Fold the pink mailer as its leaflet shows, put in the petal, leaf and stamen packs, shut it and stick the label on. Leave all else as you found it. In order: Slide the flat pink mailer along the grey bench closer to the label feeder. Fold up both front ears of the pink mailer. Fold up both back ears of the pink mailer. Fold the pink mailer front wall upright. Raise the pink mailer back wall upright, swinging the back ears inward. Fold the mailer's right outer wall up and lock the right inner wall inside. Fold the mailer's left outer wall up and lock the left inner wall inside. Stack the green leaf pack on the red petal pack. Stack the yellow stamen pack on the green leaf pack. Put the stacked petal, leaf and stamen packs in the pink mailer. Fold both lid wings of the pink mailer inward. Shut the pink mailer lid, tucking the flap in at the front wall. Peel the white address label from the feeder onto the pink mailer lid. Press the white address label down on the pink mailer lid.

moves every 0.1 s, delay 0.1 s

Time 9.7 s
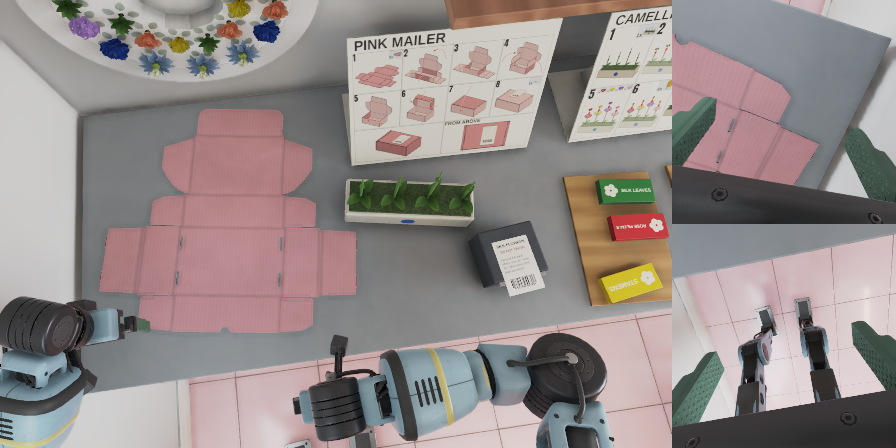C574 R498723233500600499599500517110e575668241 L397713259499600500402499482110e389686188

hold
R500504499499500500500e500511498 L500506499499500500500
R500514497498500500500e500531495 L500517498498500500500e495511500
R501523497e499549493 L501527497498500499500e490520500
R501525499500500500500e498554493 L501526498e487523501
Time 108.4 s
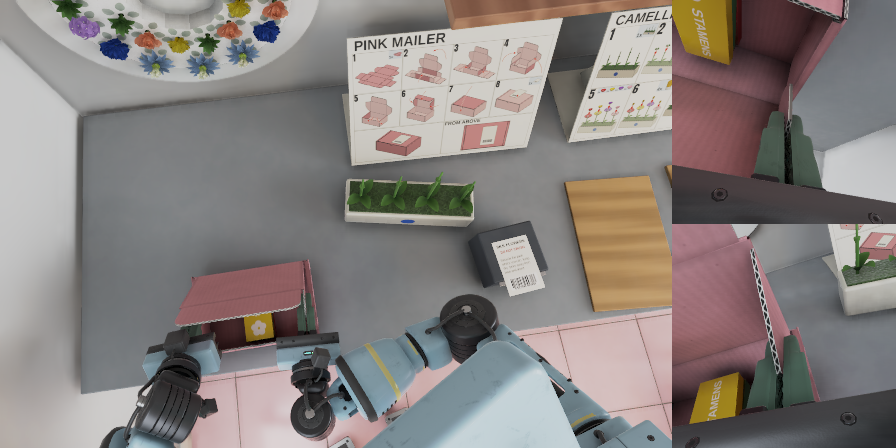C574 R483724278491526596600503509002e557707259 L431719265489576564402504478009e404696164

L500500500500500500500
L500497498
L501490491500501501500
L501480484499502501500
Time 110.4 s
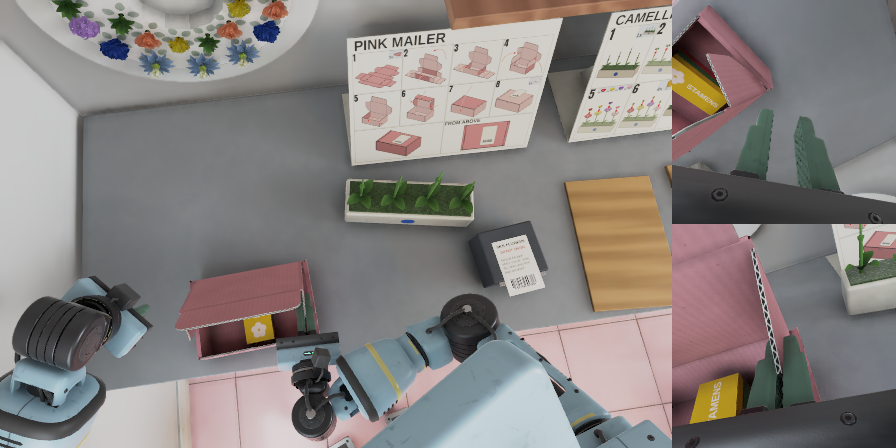C574 R483724278489525596599503510002e557707259 L416689269496597525425481563020e400669188

L501499502499502500525
L504496507497508501500
L508491512494514502500e507485519
L512487516492520502500e509470525
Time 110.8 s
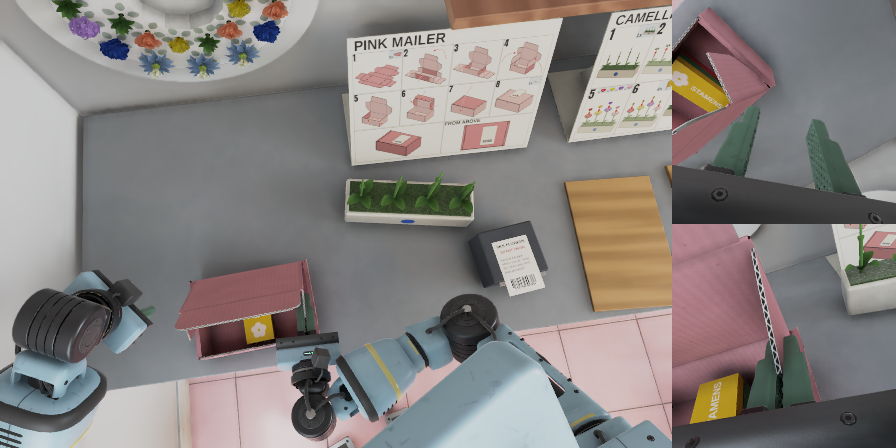C574 R483724278489525596599503510002e557707259 L418688271498597523431482570045e401668190

L517486519490523503535e514463529
L525487519490524503500e519465530
L533491516491523502500e522470530
L540497511494518501500e520481524
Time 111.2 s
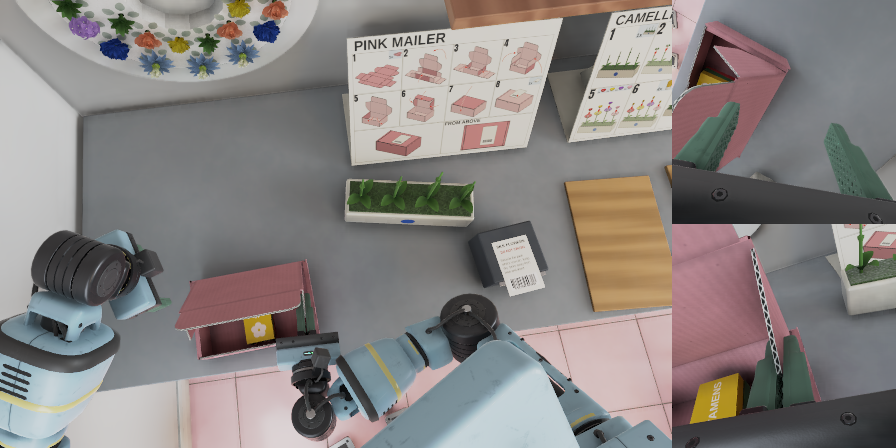C574 R483724278489525596599503510002e557707259 L427682279499600508460492591079e407653203

L545503506496513500500e518494519
L547508503496511499500e517494517
L541512501497509500500e514495513
L526517496498505500500e505504504
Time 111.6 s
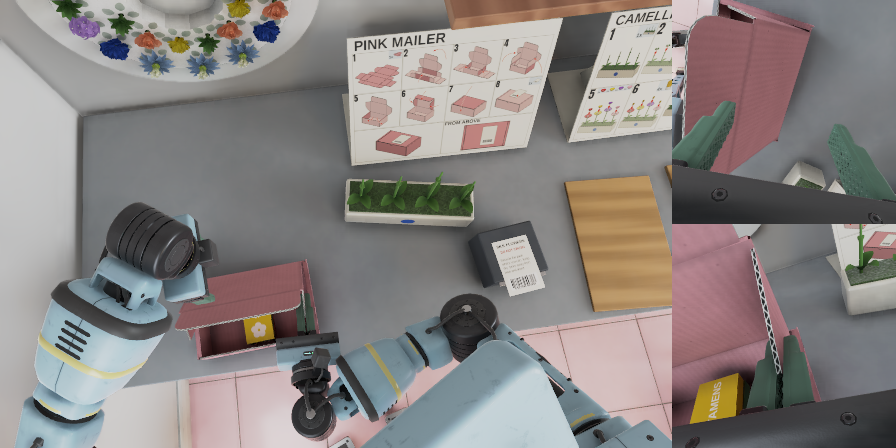C574 R483724278489525596599503510002e557708259 L446684282500600501479499598080e416648212

L512520491
L503517488
L502512487
L503512486
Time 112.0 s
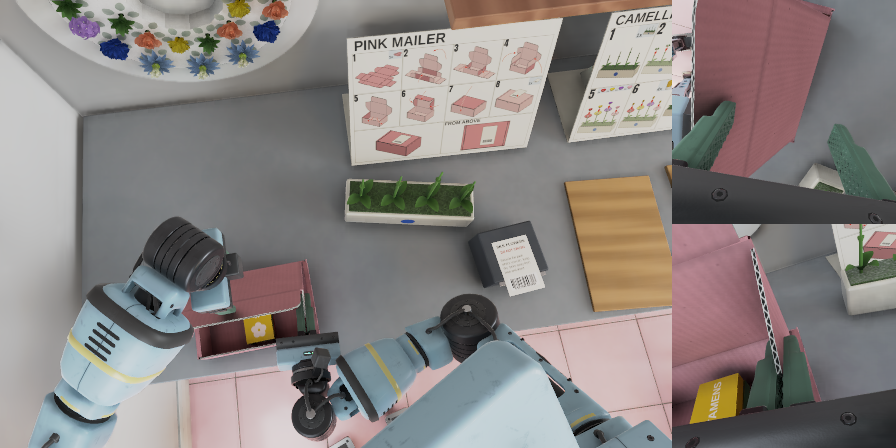C574 R483724278489525596599503510002e557707259 L452692278500600500482500598080e416650212

L503516486
L502520488
L501523490
L501525491
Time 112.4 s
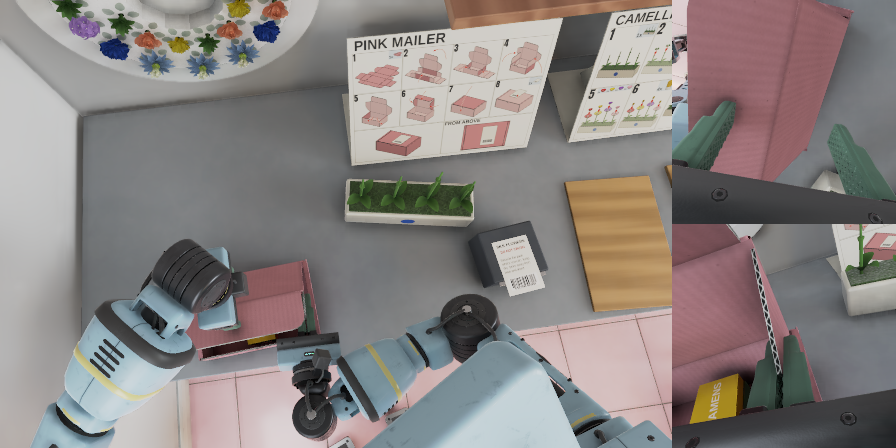C574 R483724278489524596599503510002e557708259 L453698272500600500482500598080e413654209

L501525493
L500523498
L498521504
L497519509
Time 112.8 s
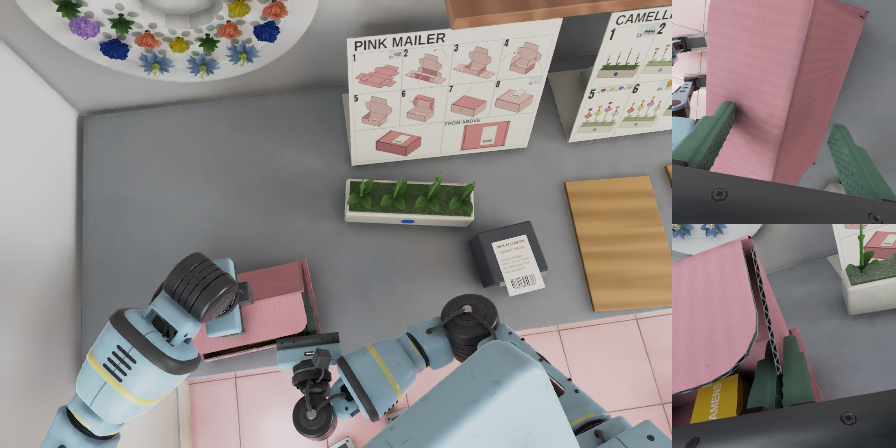C574 R483724278489525596599503511002e558708259 L453707271500600500482500598080e411659207

R500500500499500500500 L498516509501500500500
L499509503503500500500
R500500500 L500504497504500501460e494499493
L500502498506500501500
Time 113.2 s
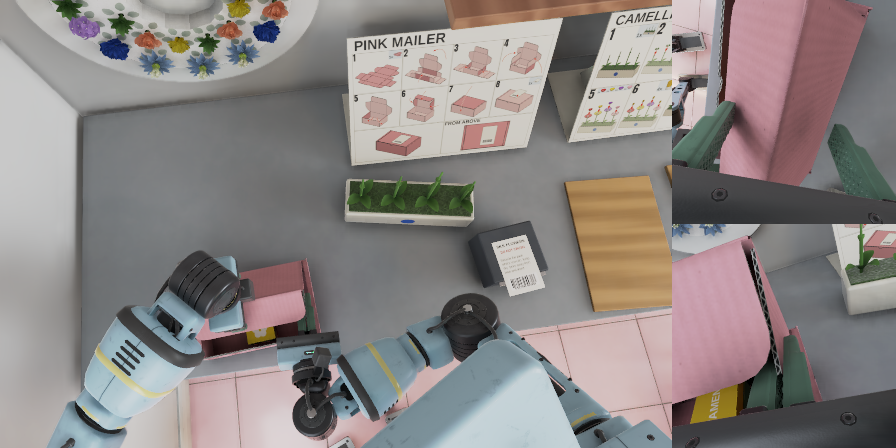C574 R483724278489526596599503511002e558708259 L453711272500600501482499598080e412662207

L500501502507500501500
hold
L500501502
L500501501501500500500
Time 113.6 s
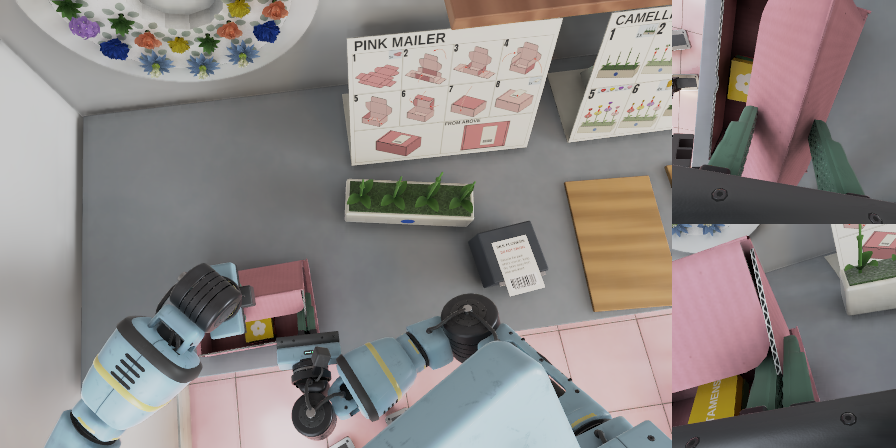C574 R483724279490526596599502510002e558707259 L453712272499600508482492598044e410662205

hold
L500501500500500500495
hold
hold
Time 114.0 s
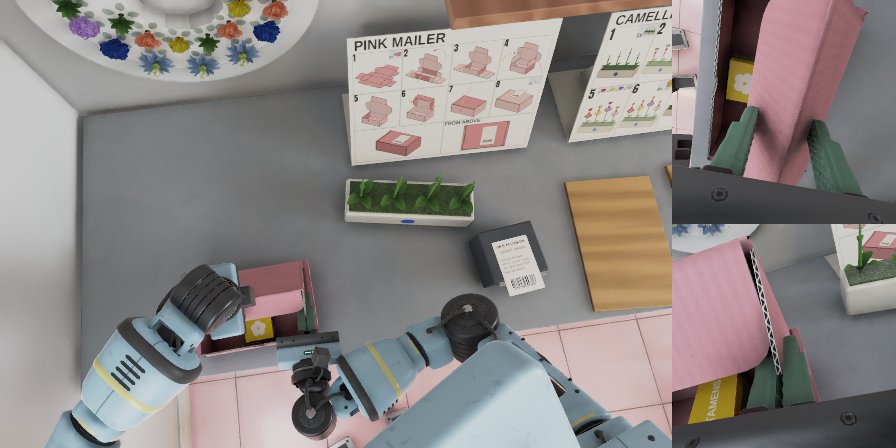C574 R483724279490526596599502510002e558707259 L453712272498600509482491598043e410662205

hold
hold
R500500499500500501518 L500501500500500500507
hold
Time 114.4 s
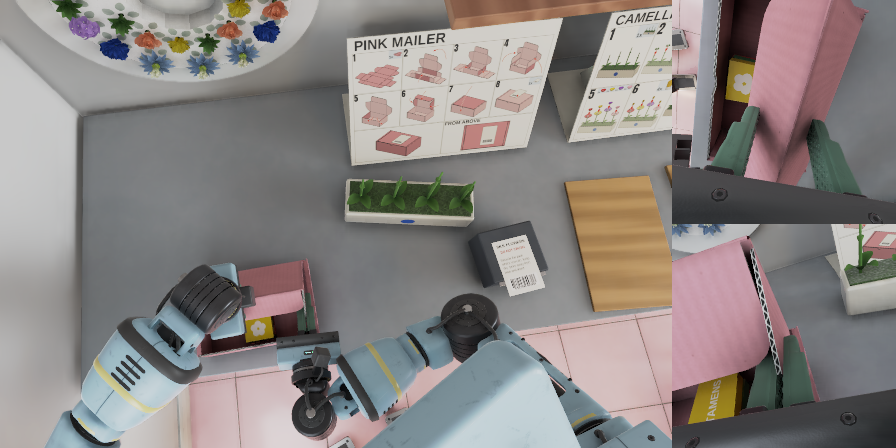C574 R483724278490526596599502510002e558707259 L453712272498600509482491598042e410662205

R499500500
L501502500499500499490
R500498494499496500500e506505499
R502494482497490500500e515512496 L501503499499500500506
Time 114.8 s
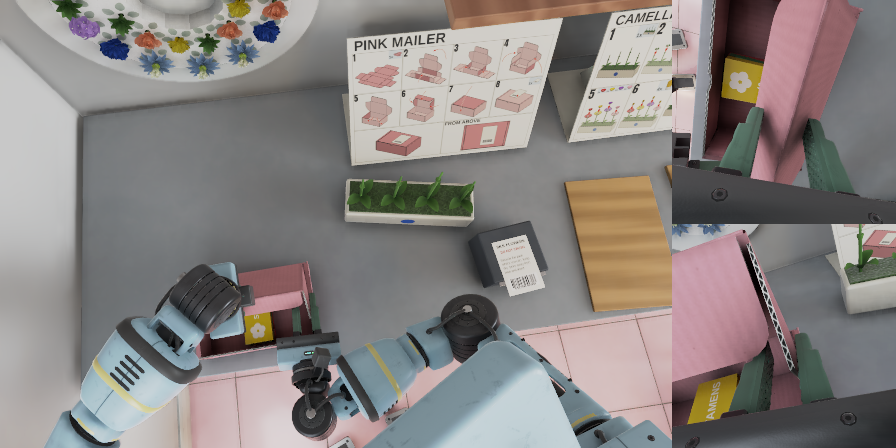C574 R483724278489526596599503511021e558707259 L452711273499600509482491598033e410661205

R503495480497489500500e517513495
R502496490e509506497
L500502501500500499497
hold
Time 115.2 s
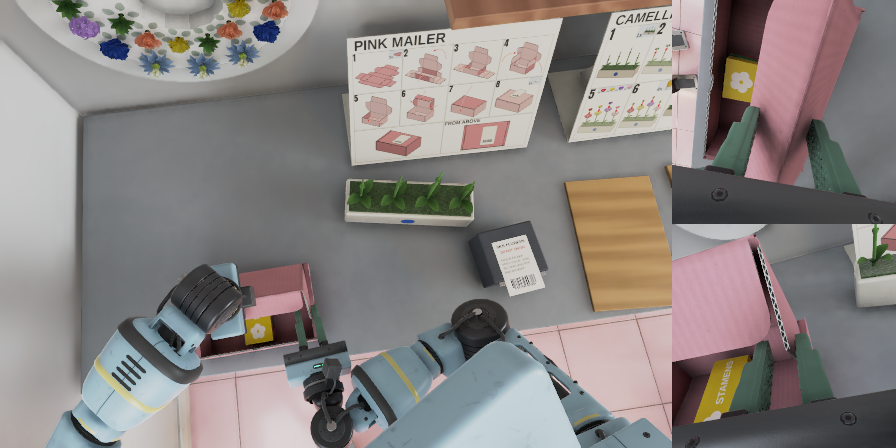C574 R483722272478529593597503522020e563712258 L453712272498600509483491598042e410662205

hold
R500500500 L500500500
hold
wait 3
R503496484497487498500e519509498
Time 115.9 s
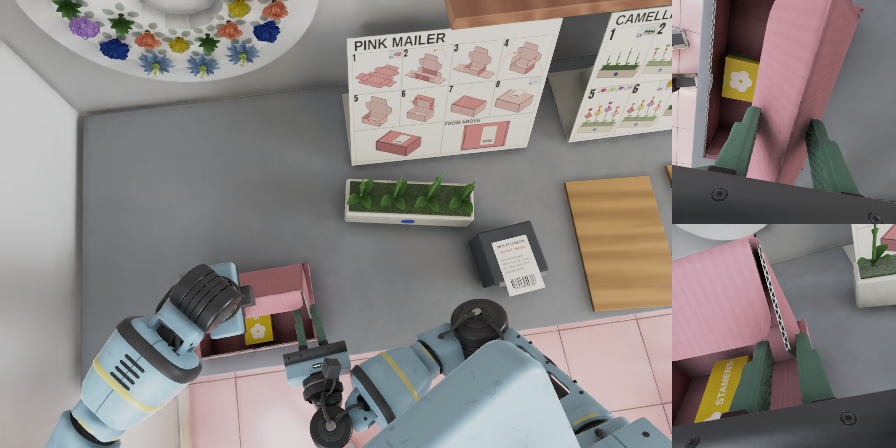C574 R483723272478529593598503522020e563711257 L453711273499600509483491598040e410662205

R509491470495475496500e539515497
R524489479493474496500e553505509
R533489495493478494506 L501502499501500500500
R527493505497488491500 L502506495507500502500
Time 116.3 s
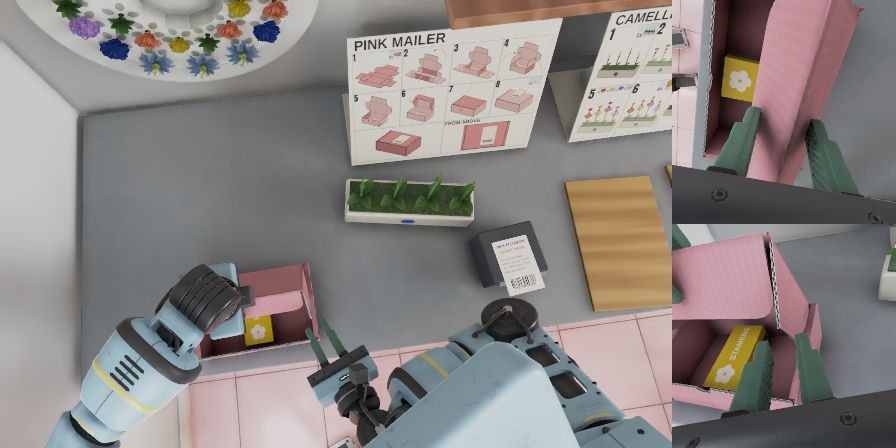C574 R490719263452539578586501552021e577715258 L453711272499600509483491598039e410662205

R517498510501499487500 L503512490513501503500
R513499514504505483500 L502517485518501503500
R515499516505506480500e486490509 L502520485521500503500
R516499517505507479500e486488510 L502521487521500503500
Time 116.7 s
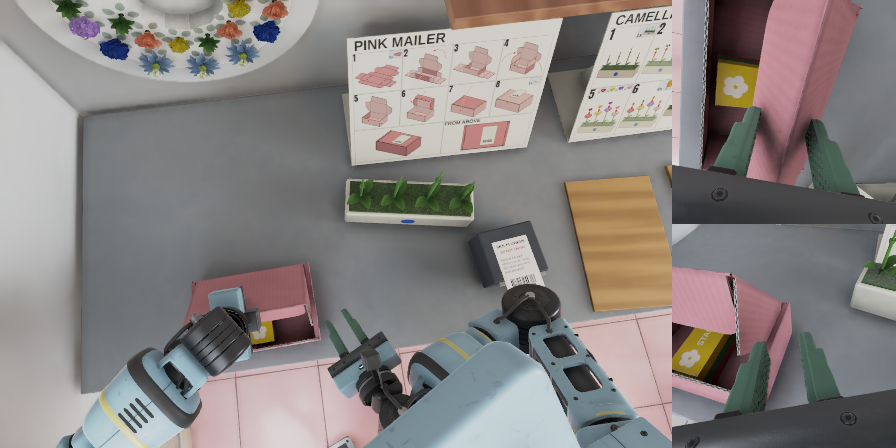C574 R499717268460547578583482554026e585710264 L454716268495595531484469594040e405665197

R515498517505507480500e491505494 L502521488519500503503
R513498514505506483500e498530469 L502521490517500503500
R513500512504505485500e500537458 L502523490516500502529
R510499508502504490500e500523470 L502517489501500500500e501517489
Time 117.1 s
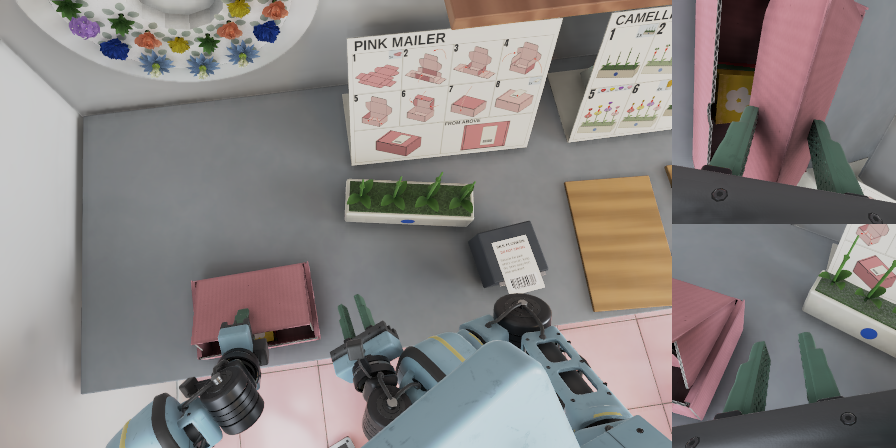C574 R505717274481550584578456544026e581714260 L455725263490582557487443581051e400673186

Re500508488 L502507488481500497500e507512506
R501500502 L502501489471500495500e512512516
R500501501501500500500 L503507489478501496500e510512511
L502512492491501498500e505509502
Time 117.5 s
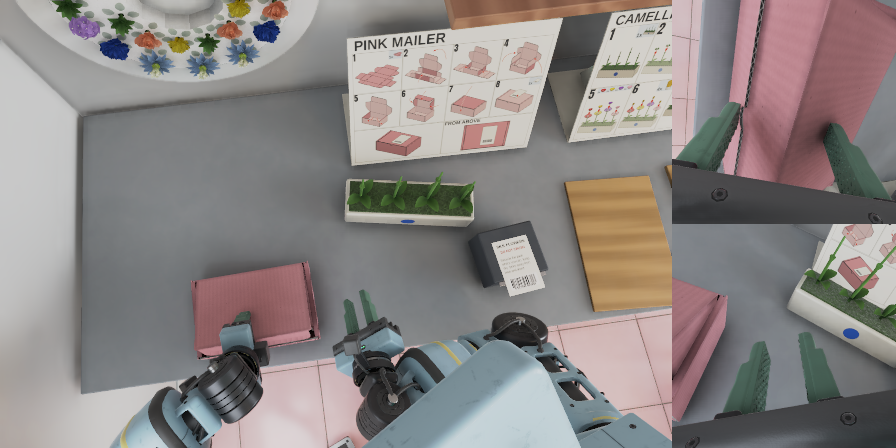C574 R507717276486550585576450542026e581720253 L456727258494594535484465592072e403680186

L501516494
L501517495
L500516497
L500513498
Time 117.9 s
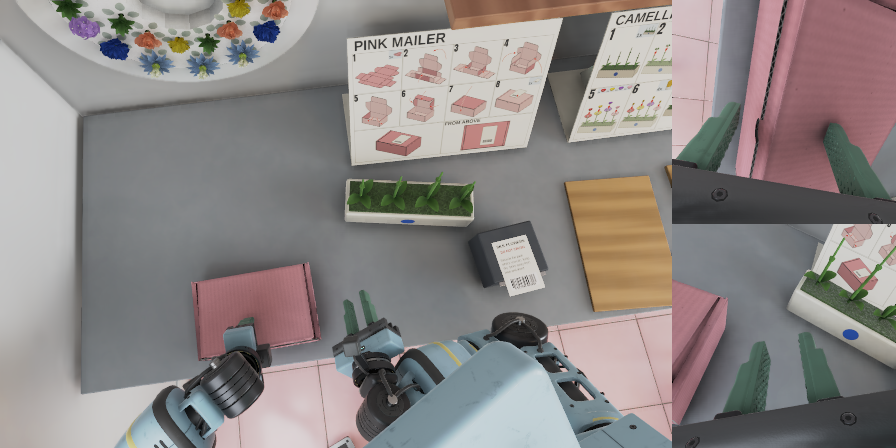C574 R507716276486550586576450542026e581720253 L456734256495595531485468594072e404683186

L500510499
L500509500
L500507500
hold
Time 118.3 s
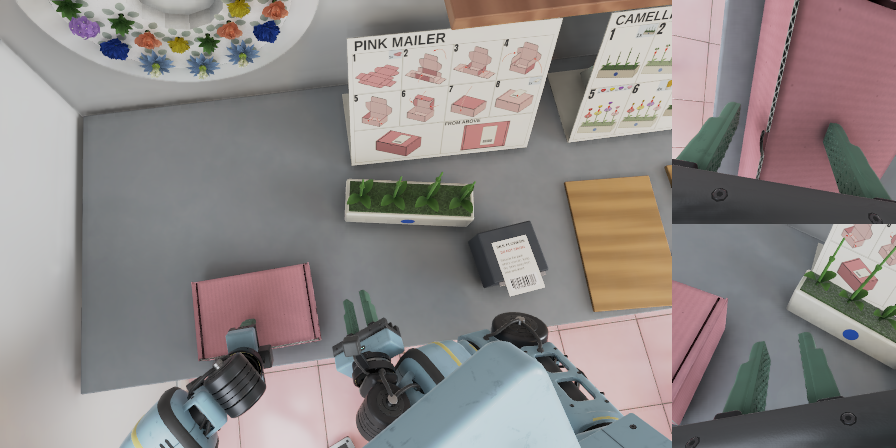C574 R507716276486550586576450542026e581719253 L456737256495595531485468594072e405685185

L500494500
L499482501498500500488
L498474509495500499500
L497474517490500498500
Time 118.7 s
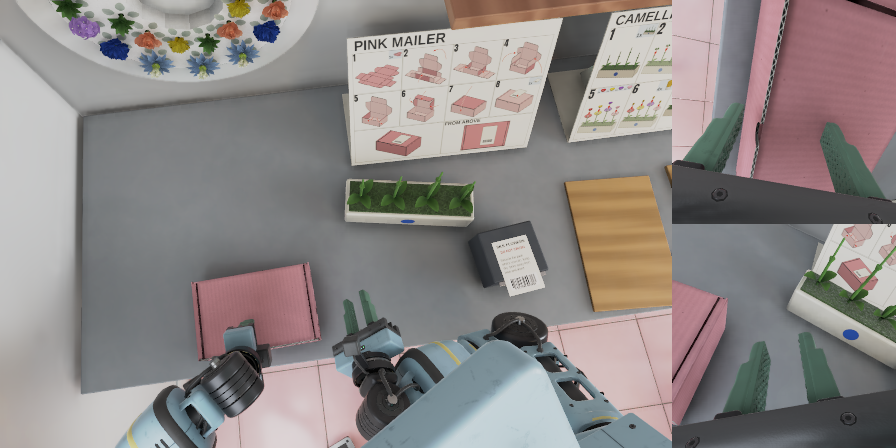C574 R507716276486550586576450542026e581720253 L456733256495595530485470594061e404684185

L496478524486500498500
L496484527485500498500
L496488526486500498500
L497490521488500498500
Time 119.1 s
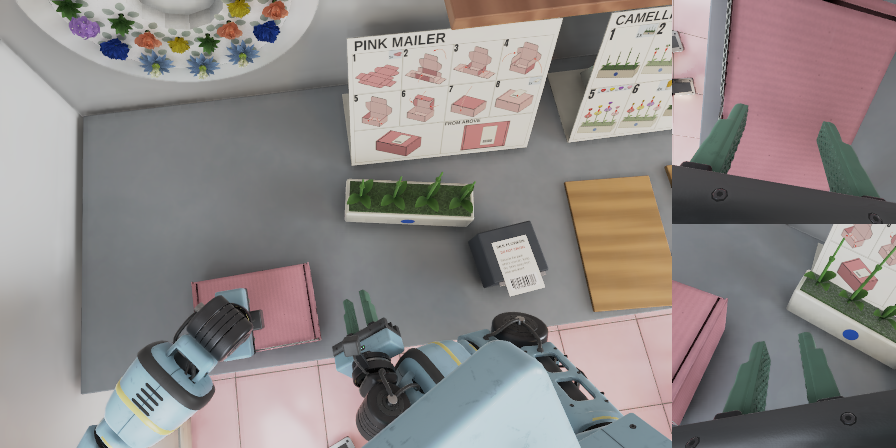C574 R507716276486550586576450542026e581719253 L454724267498600509484490598060e409677198

L498493513493500499500
hold
L499500500500500500500
hold
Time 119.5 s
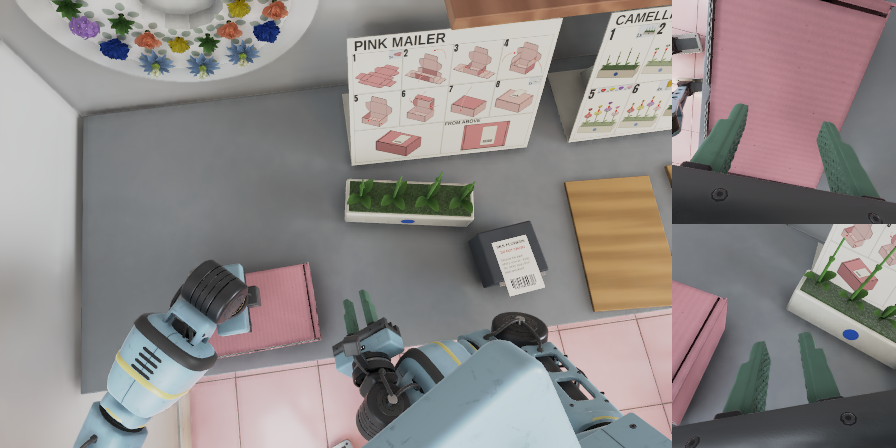C574 R507716276486550586576450542026e581719253 L454721271500600500484500599060e414674206

hold
B496504493
B490511479
B483519464
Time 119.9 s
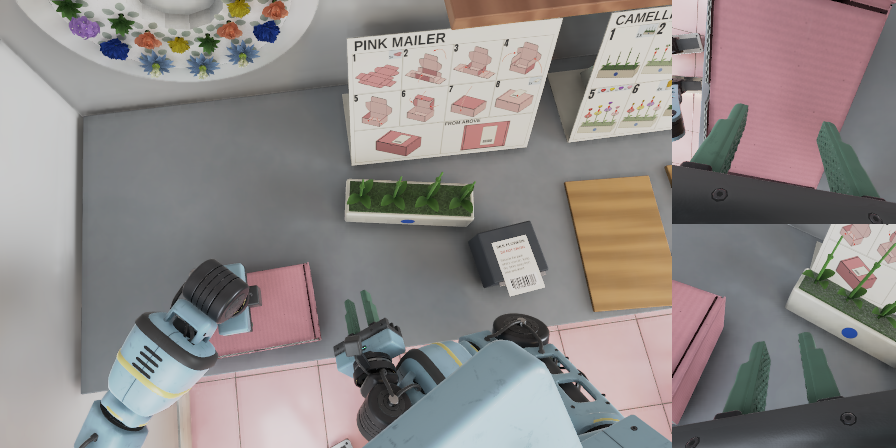C574 R508717275487550586577450541026e582719252 L455722272500600500485500599060e414674206

B478526452
B474530444
B473532441
B474531444
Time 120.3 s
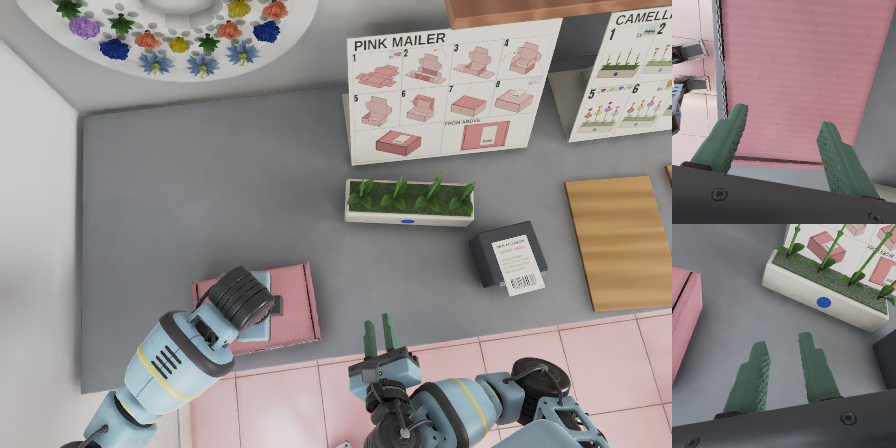C574 R518716264500550587582450529026e587719232 L465722268500600500501500600060e415674210

B477527451
B483520462
B489512476
hold
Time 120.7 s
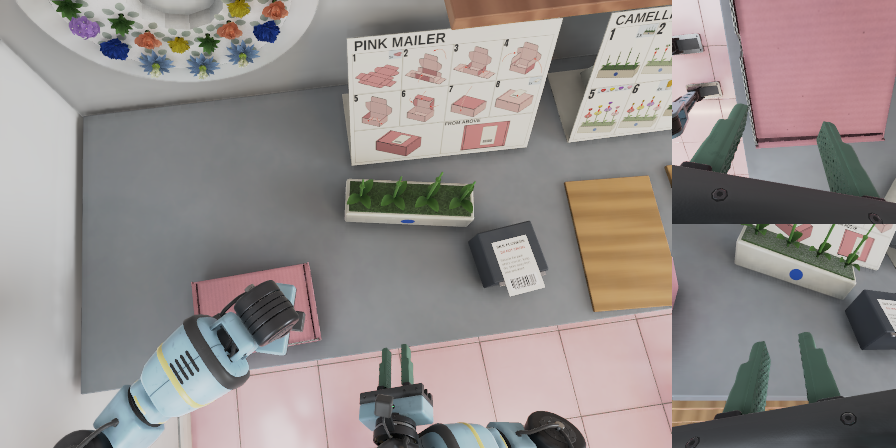C574 R525716252512550586585450517026e590720209 L473721264500600501514499599060e416674213

hold
hold
hold
hold
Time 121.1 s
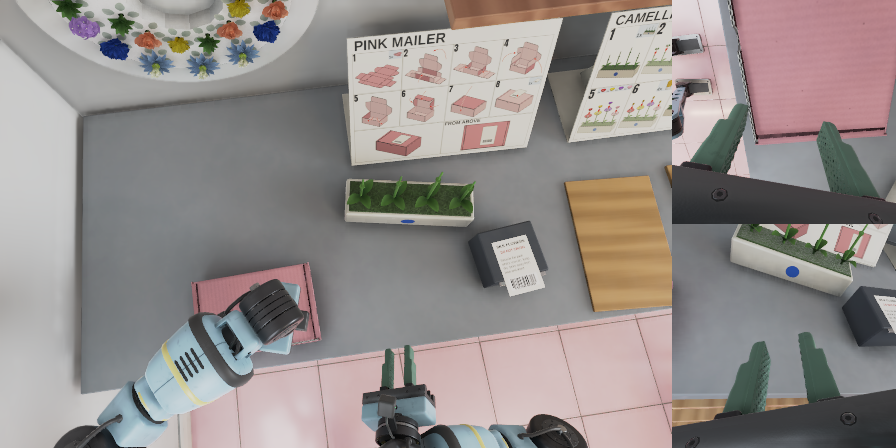C574 R526717252513550586585450517026e590719207 L474722265500600500515500599060e417674214

hold
hold
R502500501500499499500 L499499501
R511502503500496496500e514501495 L493495504500497500500
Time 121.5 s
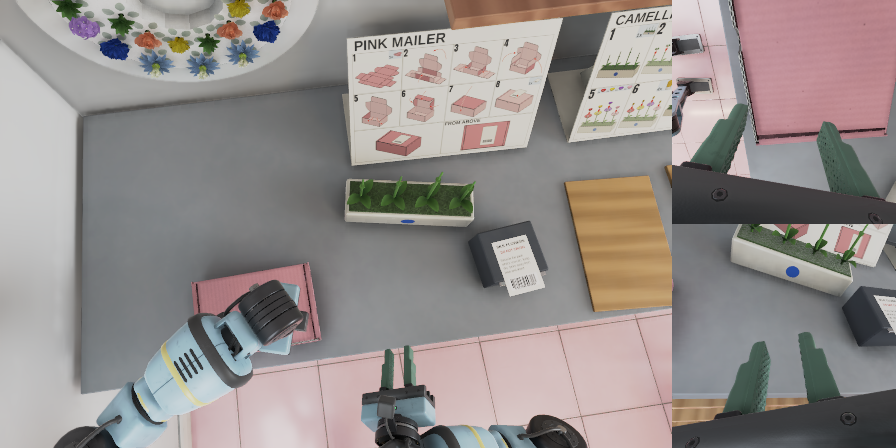C574 R526716252512550586585450517026e590719207 L474721264500600500515500599060e417674214

R522503507501493492500e529503488 L485491509500494500500
R533505511501489489500e544501482 L477486514500491500500
R540506513502486486500e558490486 L472482517500489500500
R542507513502485484500 L470481518500489500500
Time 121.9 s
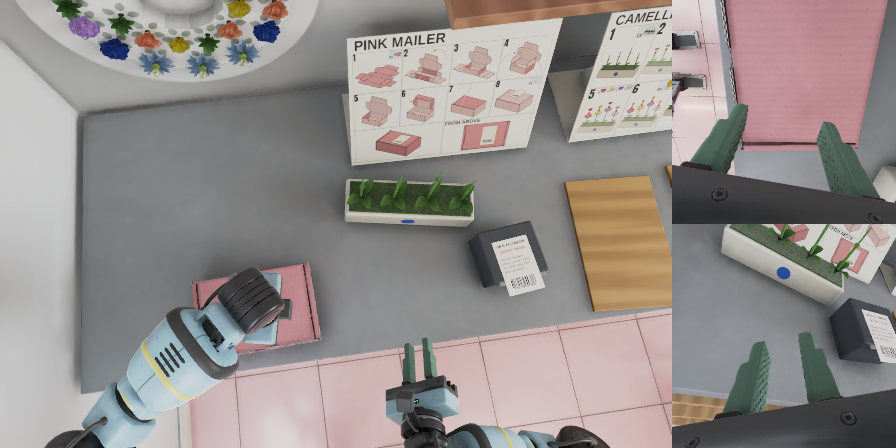C574 R537718256507548588575439527026e602720203 L466717269500600500504500600060e414672213

R543507514502485484500 L469482518500489500500
R542508514502485485500 L475485515500490500500
R542508513501485484500 L482489511499493500500
R542507513501485484500 L490494506
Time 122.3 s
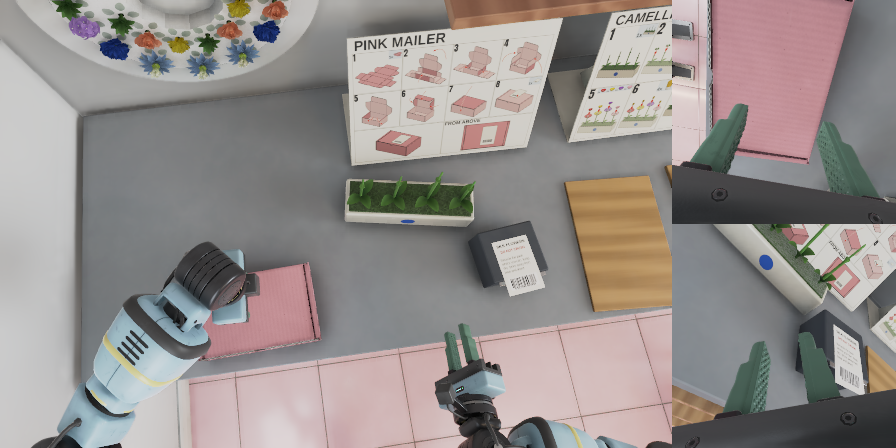C574 R557722262498545589550423540026e630707198 L454709276501600500489500599060e412667213

R542508514502485485500e546449485 L497498502500499501500
R542509514502484485500
R542508513501484484500
R542508513501485484500
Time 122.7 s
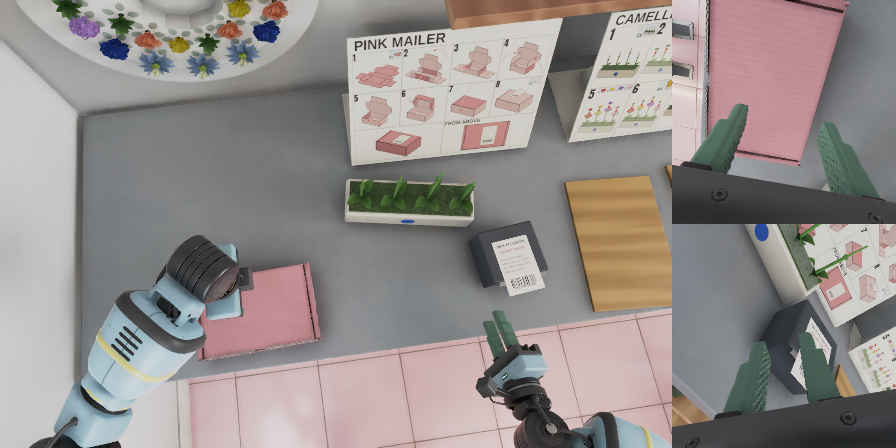C574 R576725267488545589520414546026e650686191 L453708277500600500487500599060e412666213

R541509513501485485500
R535508511501487487500
R526506508501491490500
R514503504501495495500
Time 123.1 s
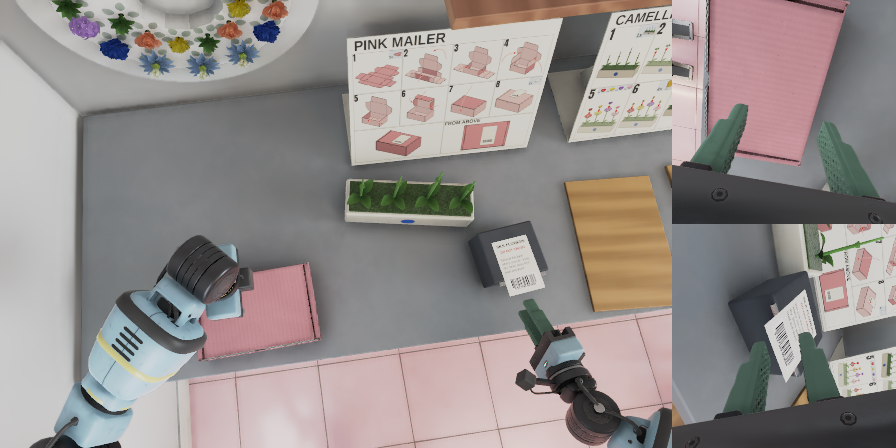C574 R593728272480547586492412546026e659670184 L453708277500600500487500599060e412666213

hold
hold
hold
hold
hold
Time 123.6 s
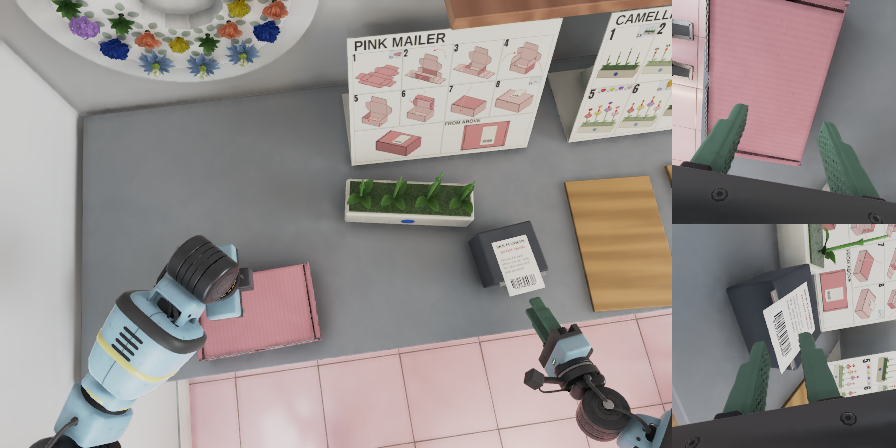C574 R595729273479547586489412545026e660667182 L453708277500600500487500599060e412666213

R498500500
hold
hold
hold
R503506506500501500500
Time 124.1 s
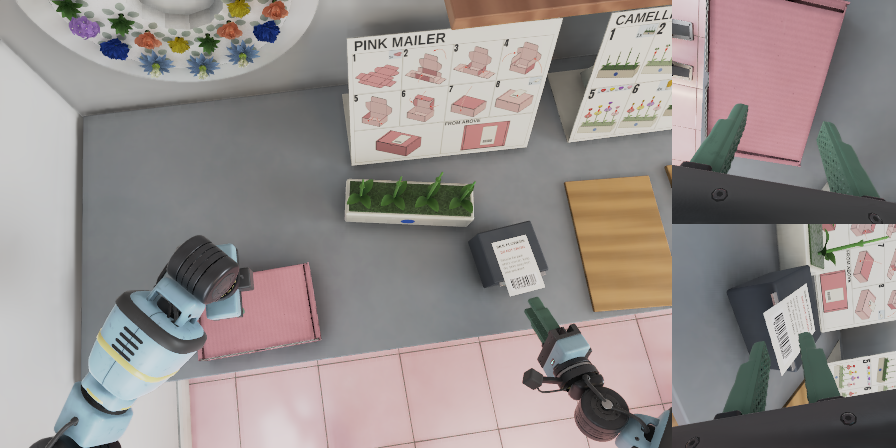C574 R595729273479547586489412545026e660668183 L453708277500600500487500599060e412666213

R506512512
R505514515500501500500
R503513516
R500510515500501500500
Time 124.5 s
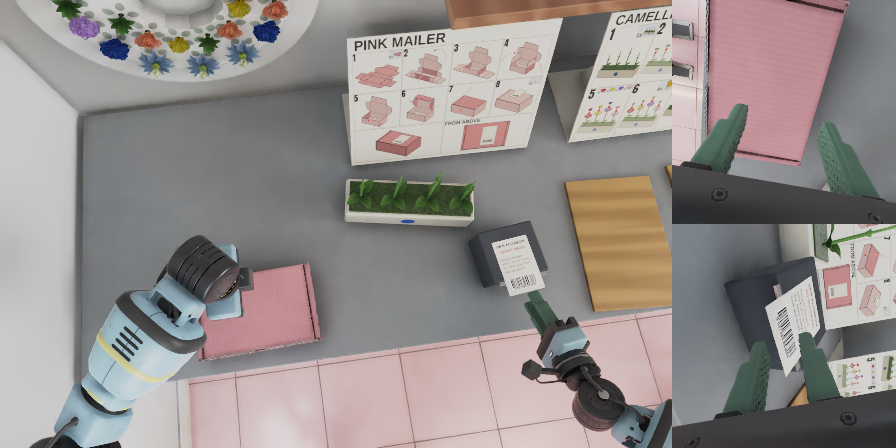C574 R597733277480547586490412546026e658671184 L453708277500600500487500599060e412666213

R498508513
R498504508
hold
hold
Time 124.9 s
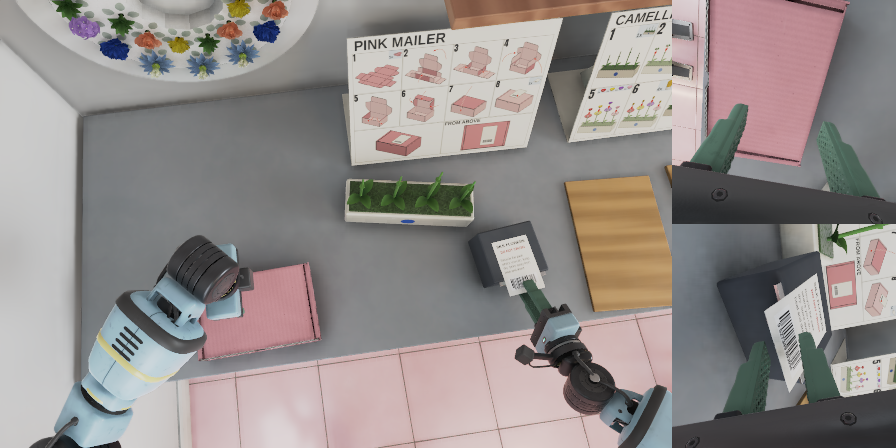C574 R596736283480547586490412546026e656676187 L453708277500600500487500599060e412666213

R500500500500500500474
hold
hold
hold
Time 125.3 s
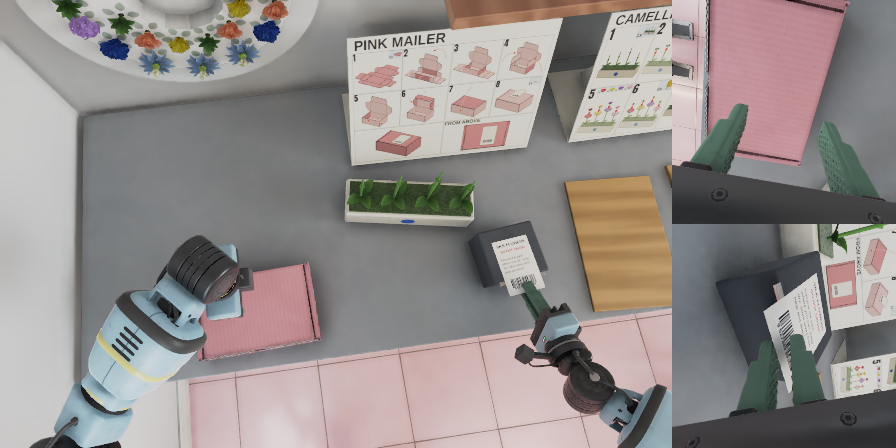C574 R596736283480547586490412546006e656676187 L453708277500600500487500599060e412666213

R500506499498500500500
hold
hold
hold
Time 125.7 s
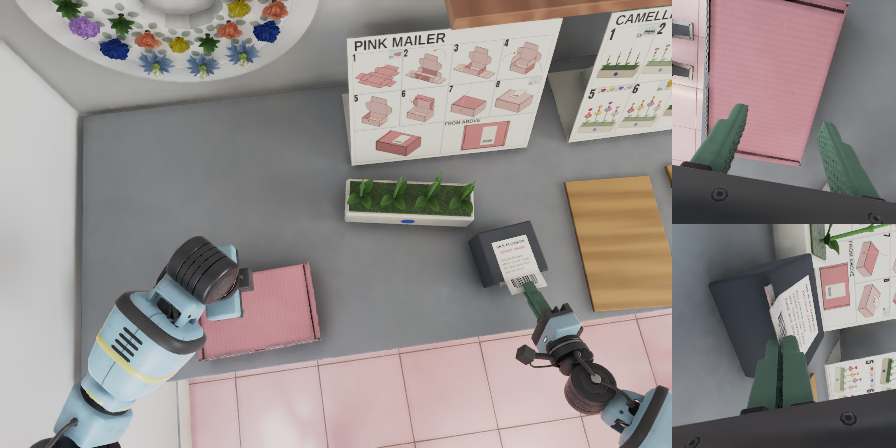C574 R596734283480545587489411543002e656675187 L453708277500600500487500599060e412666213

R501500497
R501490495
R499475492
R495460493
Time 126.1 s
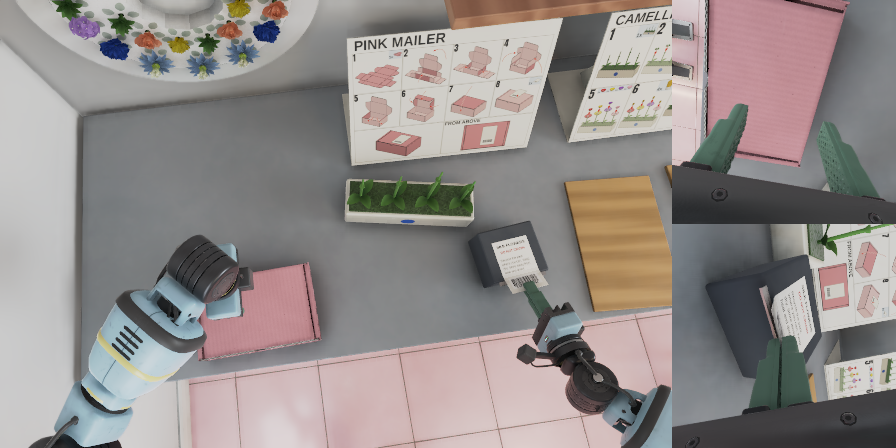C574 R596733283480546587490411545000e657674187 L453709277500600499487501599060e412666213

R478467495499501500500
R460480496
R451490497499502500500e483524527
R449493496500502500500
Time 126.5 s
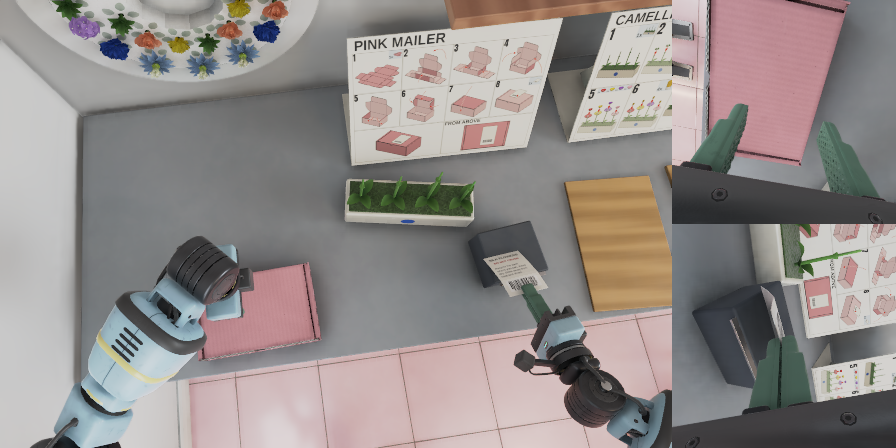C574 R587719280481547586490412546000e657672189 L453708277500600500487500599060e412666213

R448494495
R449495495500501500500
R449495496500502500500
R449495495e459527530
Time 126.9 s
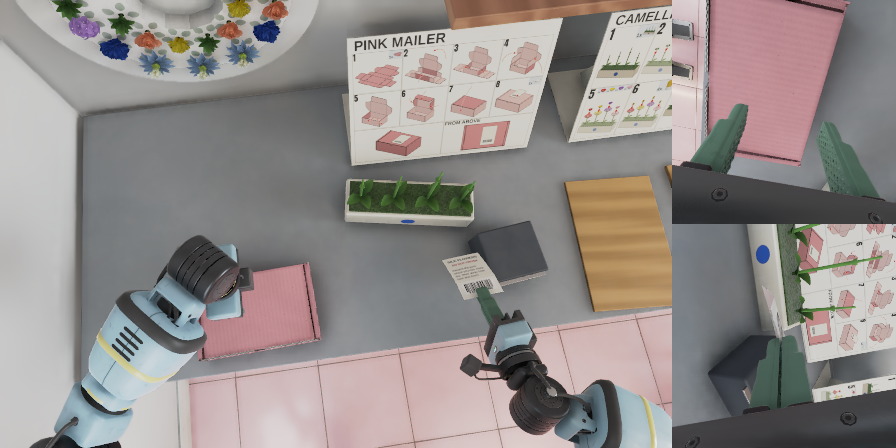C574 R564716278483547586491412546000e644685202 L453708277500600500487500599060e412666213

R449495494e456523528
R449494494e453521526
R449494494500501501500e450519524
R449495494e448516521
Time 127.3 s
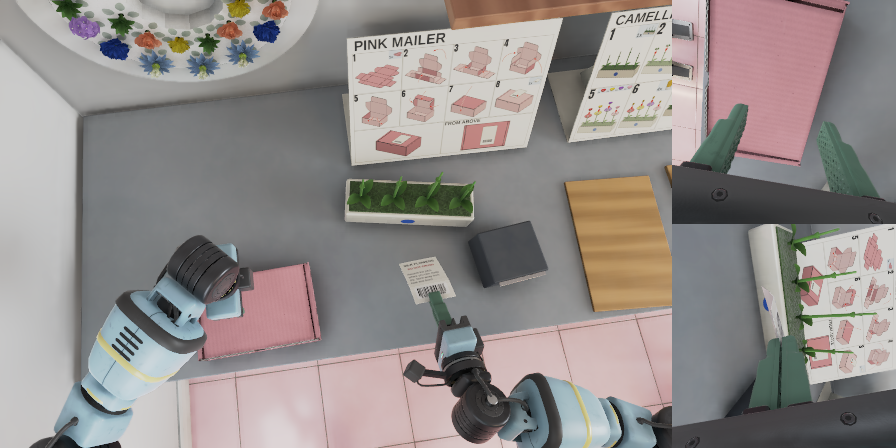C574 R541714276484547587491412547000e625696215 L453708277500600500487500599060e412666213

R448495494e447513518
R449495494e446509515
R449495494500501500500e445506511
R449495494e445503508
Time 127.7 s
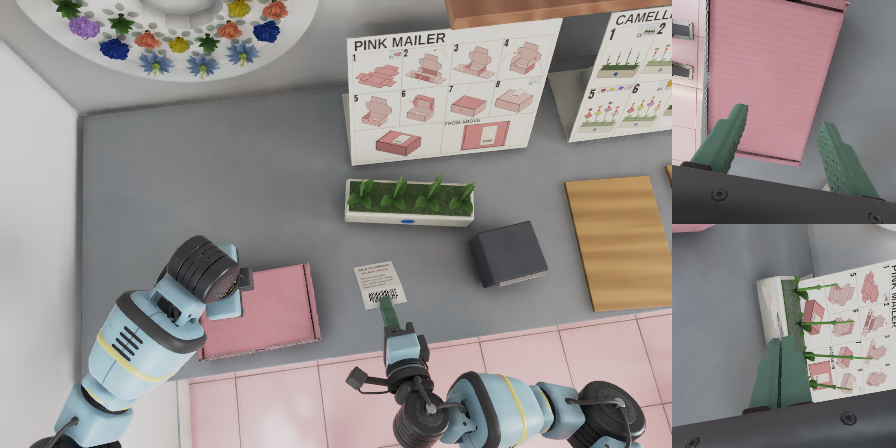C574 R518712274484547587492412547000e601702223 L453708277500600500487500599060e412666213

R448498494e446501505
R448500494
R448501494
R448504494
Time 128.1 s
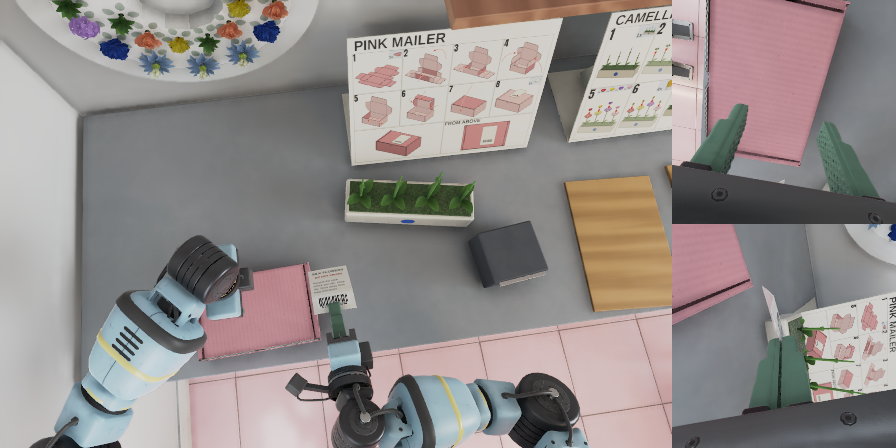C574 R495711271485547587492412546000e577703226 L453708277500600500487500599060e412666213

R448506494
R450506495
R456505495500500500500e459490491
R466504496
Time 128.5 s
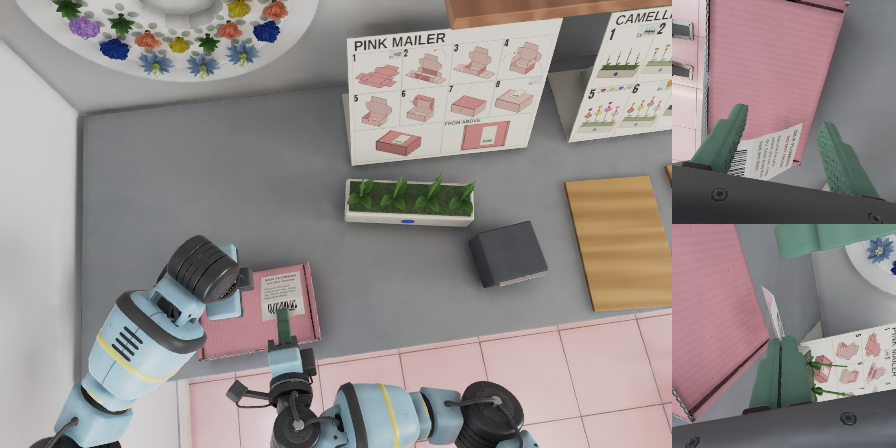C574 R472713269486547587492412546000e555701222 L453708277500600500487500599060e412666213

R482502498
hold
hold
hold
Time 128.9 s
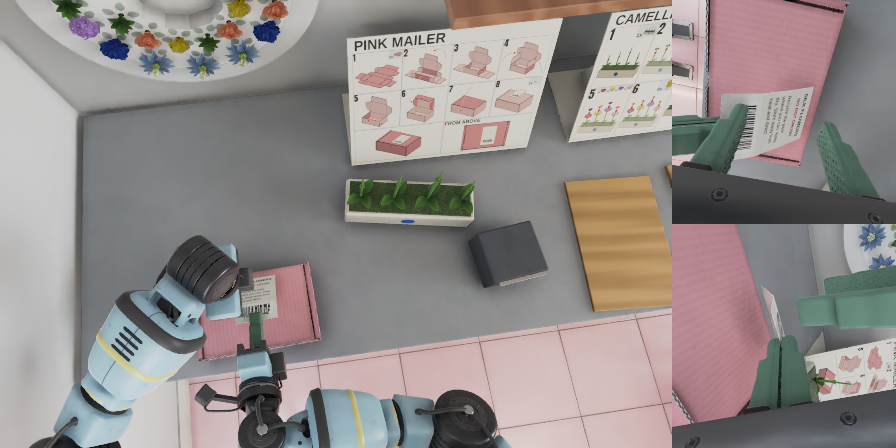C574 R462714268486547587492412546000e547698220 L453708277500600500487500599060e412666213

hold
hold
hold
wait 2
R502508499
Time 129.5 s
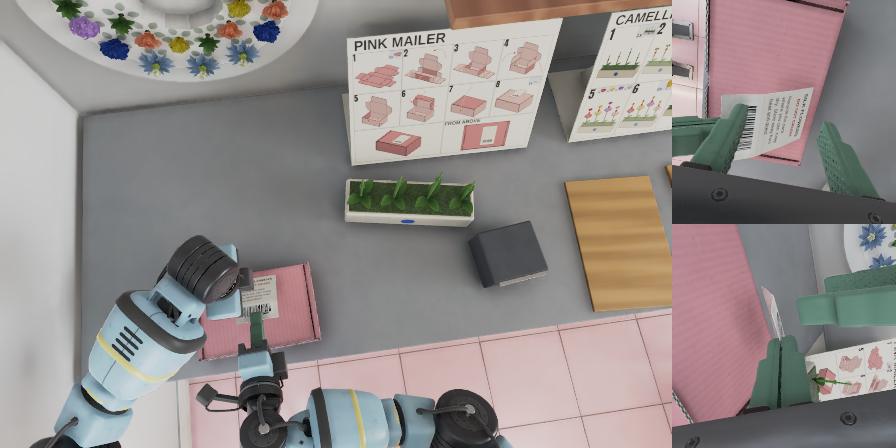C574 R463714268486547587492412546000e547699220 L453708277500600500487500599060e412666213

R504515497
R504518494
R502518492
R502519491
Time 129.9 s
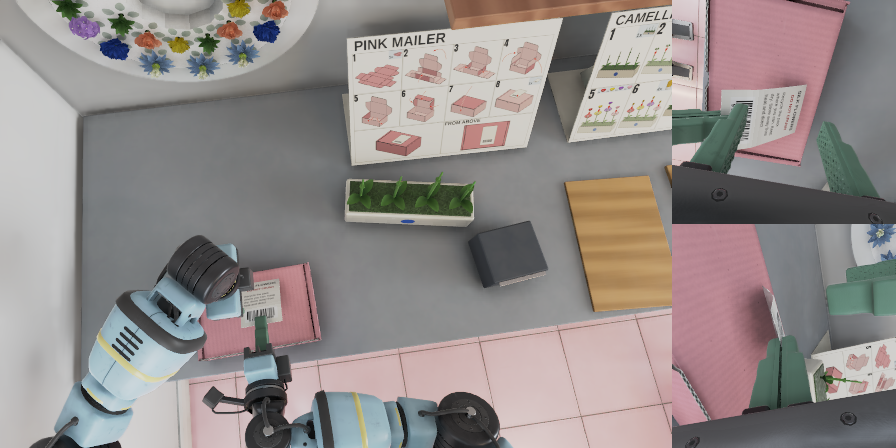C574 R464720266486547587492412546000e548701219 L453708277500600500487500599060e412666213

R502519491
R502518492
R501516494
R501515495
